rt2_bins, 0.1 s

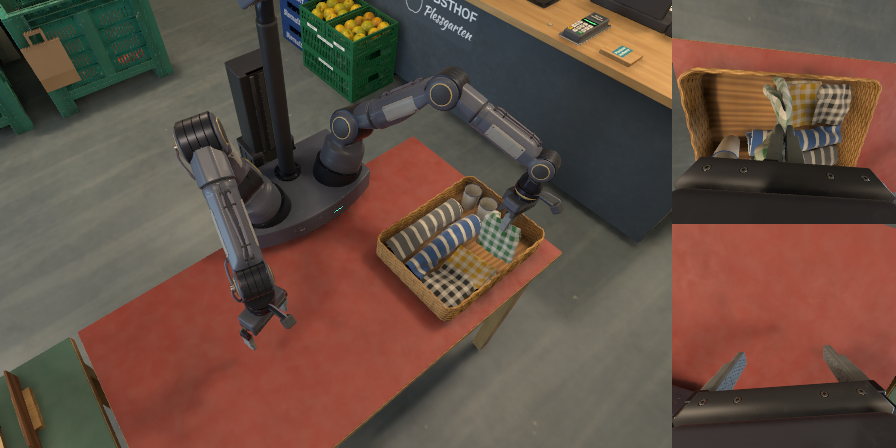R 442 -346 193, 0 0 -100, 34 -94 0, 110. L 577 363 179, 0 -23 -97, 0 -97 23, 3. Base. Camera 907 -464 1216, -48 34 -80, 59 81 -1

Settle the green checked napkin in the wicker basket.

0 128 128 128 128 128 128 0 129 118 128 124 128 128 246 128 128 128
